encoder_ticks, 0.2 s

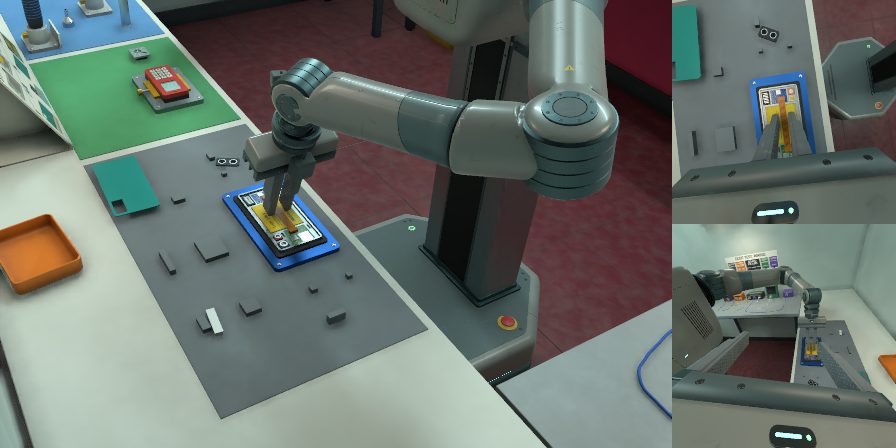R joints 51 34 -15 117 -61 89 -10, 468 -100 341, -21 91 -37, 96 11 -27, 128. L joints 78 53 -90 118 -92 67 -28, 521 189 32, 0 -34 -94, -100 0 0, 17. Torso joints 659. Base. Camera 934 1023 754, -41 -66 -63, -86 51 4
2623,2431,1878,3379,1353,3056,1937,128,2935,2657,1024,3385,1004,2811,1731,17,659,0,0,2048

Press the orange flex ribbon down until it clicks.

2623,2431,1878,3379,1353,3056,1937,128,2938,2656,1026,3386,1007,2814,1732,17,659,0,0,2048
